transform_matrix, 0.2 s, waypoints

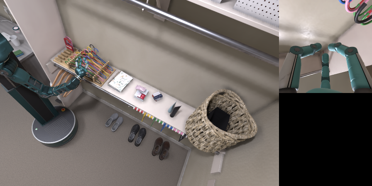R 249 465 1296, -68 67 30, -72 -69 -9, 21, tips 0 -20 152, 14 8 152, -18 10 153. Base. Camera 1153 -32 2320, -27 48 -83, 75 65 14
matrix: -0.147 -0.718 -0.680 0.249 0.282 -0.690 0.667 0.465 -0.948 -0.094 0.304 1.296; gripper: 0.021; thumb: 0.000 -0.020 0.152; index: 0.014 0.008 0.152; middle: -0.018 0.010 0.153
base: 0.000 0.000 0.000

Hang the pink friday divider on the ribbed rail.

matrix: -0.148 -0.718 -0.680 0.234 0.274 -0.690 0.670 0.475 -0.950 -0.088 0.299 1.305; index: 0.014 0.009 0.152
